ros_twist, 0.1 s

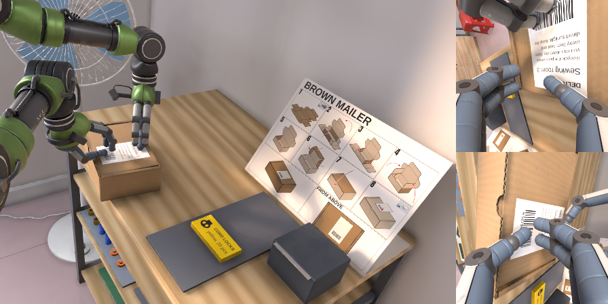R 440 -61 870, 72 -12 -69, 68 -12 73, 3, tips 0 -10 145, 12 10 146, -12 10 146. L 508 -111 883, -55 -46 -70, 53 45 -72, 29, tips 0 23 146, 12 -23 146, -12 -23 146. Base. Camera -99 -666 1433, 74 38 -56, 54 -83 15

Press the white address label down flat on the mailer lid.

right_twist: {linear: {x: 0.000, y: 0.000, z: 0.000}, angular: {x: 0.00, y: 0.00, z: 0.00}}
right_gripper: {position: 0.026}
right_thumb: {thumb_x: 0.000, thumb_y: -0.014, thumb_z: 0.001}
right_index: {index_x: 0.000, index_y: 0.000, index_z: 0.000}
right_middle: {middle_x: 0.000, middle_y: 0.000, middle_z: 0.000}
left_twist: {linear: {x: 0.000, y: 0.000, z: 0.000}, angular: {x: 0.00, y: 0.00, z: 0.00}}
left_gripper: {position: 0.042}
left_thumb: {thumb_x: 0.000, thumb_y: 0.006, thumb_z: -0.014}
left_index: {index_x: 0.000, index_y: 0.000, index_z: 0.000}
left_middle: {middle_x: 0.000, middle_y: 0.000, middle_z: 0.000}
cmd_vel: {linear: {x: 0.000, y: 0.000}, angular: {z: 0.00}}
